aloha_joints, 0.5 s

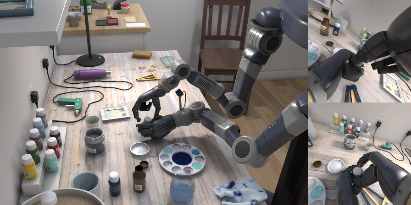R joints -8 22 7 102 6 -80 23, 553 -135 76, 14 36 -92, 97 -24 5, 43, tips 17 18 124, 23 76 125, 7 76 125, -10 40 66, -22 39 60. L joints -23 40 -60 58 -42 -75 165, 575 -147 35, 77 -50 -40, -57 -81 -9, 0, tips 17 -38 121, 24 -54 124, 7 -52 123, -10 -44 56, -22 -42 51. Torso joints 499. Camera 693 847 768, -14 -84 -53, -99 16 2
[-0.397, 0.690, -1.048, 1.011, -0.737, -1.300, 2.887, 0.00, 0.017, -0.038, 0.121, 0.024, -0.054, 0.124, 0.007, -0.052, 0.123, -0.010, -0.044, 0.056, -0.022, -0.042, 0.051, -0.141, 0.382, 0.124, 1.785, 0.098, -1.388, 0.394, 0.44, 0.017, 0.018, 0.124, 0.023, 0.076, 0.125, 0.007, 0.076, 0.125, -0.010, 0.040, 0.066, -0.022, 0.039, 0.060, 0.499]

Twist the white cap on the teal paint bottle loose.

[-0.395, 0.691, -1.046, 1.015, -0.731, -1.301, 2.879, 0.26, 0.016, -0.021, 0.123, 0.025, -0.071, 0.124, 0.007, -0.073, 0.124, -0.010, -0.042, 0.059, -0.021, -0.040, 0.052, -0.141, 0.438, 0.112, 1.742, 0.064, -1.448, 0.395, 0.50, 0.014, 0.013, 0.124, 0.023, 0.076, 0.125, 0.007, 0.077, 0.125, -0.010, 0.040, 0.066, -0.021, 0.039, 0.060, 0.499]
